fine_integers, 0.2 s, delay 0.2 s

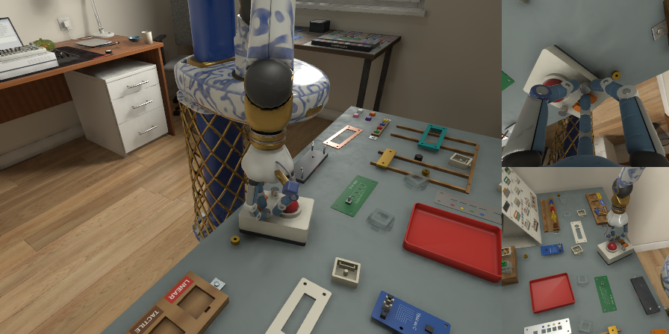R 365 -246 73, -1 0 -100, -75 -67 1, 21, tips 0 -19 147, 16 9 146, -16 9 147. Base. Camera 709 -555 480, -65 52 -56, 63 78 -2
36480,-24616,7285,28671,-12816,-205,2142,0,-1918,14654,1624,899,14648,-1591,919,14665,0,0,0

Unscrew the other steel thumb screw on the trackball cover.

36488,-24598,6973,20785,-23474,-121,2163,0,-1943,14654,1632,910,14644,-1543,881,14620,-9,-14,0
